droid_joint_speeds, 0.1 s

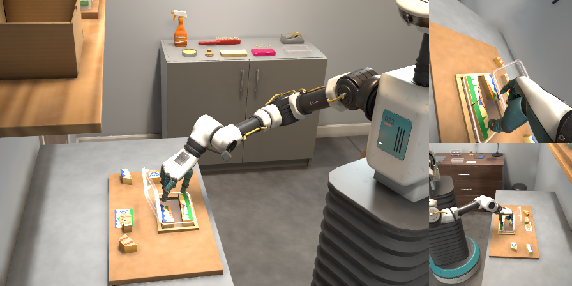R joints -9 58 111 44 -50 2, 450 -445 80, 13 -17 -98, 95 29 8, 43, tips 15 7 125, 15 86 125, 6 44 74, -10 40 66, -21 39 59. Torso joints 395. Base. Camera 1057 676 952, -49 -73 -48, -84 54 4

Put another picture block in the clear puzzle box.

[-0.18, 0.20, 0.02, -0.28, 0.00, 1.01, 0.55, 0.000, 0.000, 0.000, 0.000, 0.000, 0.000, 0.000, 0.000, 0.000, 0.000, 0.000, 0.000, 0.000, 0.000, 0.000, 0.000, 0.000, 0.000, 0.00]
